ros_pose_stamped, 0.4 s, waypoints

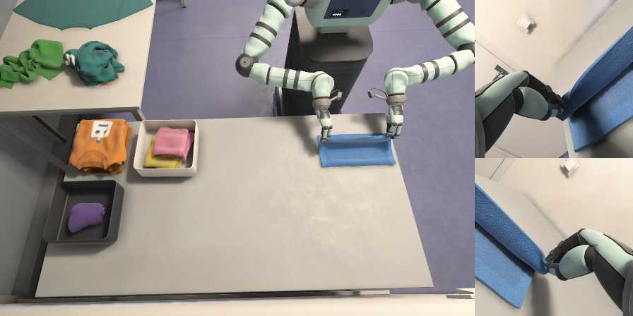R 566 -126 820, 41 0 -91, 91 1 41, 0, tips 12 37 103, 17 47 105, 4 47 104. L 564 121 819, 40 0 -92, -92 -1 -40, 0, tips 11 -36 104, 19 -38 104, 2 -47 106. Base. Camera 1094 -441 1797, -42 -1 -91, 3 100 -3
right_pose: {position: {x: 0.5657, y: -0.1261, z: 0.8198}, orientation: {x: 0.688, y: 0.695, z: 0.147, w: 0.148}}
right_gripper: {position: 0.0000}
right_thumb: {thumb_x: 0.0124, thumb_y: 0.0368, thumb_z: 0.1028}
right_index: {index_x: 0.0172, index_y: 0.0467, index_z: 0.1049}
right_middle: {middle_x: 0.0038, middle_y: 0.0472, middle_z: 0.1042}
left_pose: {position: {x: 0.5638, y: 0.1215, z: 0.8188}, orientation: {x: -0.694, y: 0.690, z: -0.145, w: 0.146}}
left_gripper: {position: 0.0000}
left_thumb: {thumb_x: 0.0114, thumb_y: -0.0360, thumb_z: 0.1041}
left_index: {index_x: 0.0190, index_y: -0.0383, index_z: 0.1040}
left_middle: {middle_x: 0.0023, middle_y: -0.0467, middle_z: 0.1063}
base: {forward: 0.0000, left: 0.0000, turn_left: 0.000}

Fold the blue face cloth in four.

right_pose: {position: {x: 0.5523, y: -0.1235, z: 0.8068}, orientation: {x: 0.688, y: 0.694, z: 0.151, w: 0.151}}
right_thumb: {thumb_x: 0.0145, thumb_y: 0.0475, thumb_z: 0.0985}
right_index: {index_x: 0.0166, index_y: 0.0368, index_z: 0.1010}
right_middle: {middle_x: 0.0040, middle_y: 0.0436, middle_z: 0.1025}
left_pose: {position: {x: 0.5503, y: 0.1241, z: 0.8060}, orientation: {x: -0.693, y: 0.689, z: -0.150, w: 0.151}}
left_thumb: {thumb_x: 0.0144, thumb_y: -0.0516, thumb_z: 0.0972}
left_index: {index_x: 0.0169, index_y: -0.0317, index_z: 0.1007}
left_middle: {middle_x: 0.0035, middle_y: -0.0387, middle_z: 0.1025}
